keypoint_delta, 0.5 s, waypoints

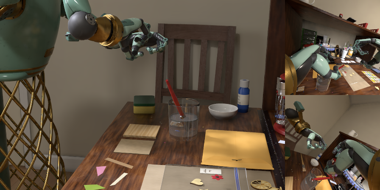R -1 162 988, 39 76 51, 58 -64 51, 17, tips 13 19 90, 14 60 91, 5 37 62. L 19 186 1058, 6 41 -91, -96 27 6, 19, tips 14 -18 90, 14 -61 91, 5 -37 62. Camera 397, 0 27 96, 100 0 0

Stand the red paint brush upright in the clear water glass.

R501501500497502498502496502t500500500i500500500m500500500 L499499501495498499504496499t500500500i500500500m500501500
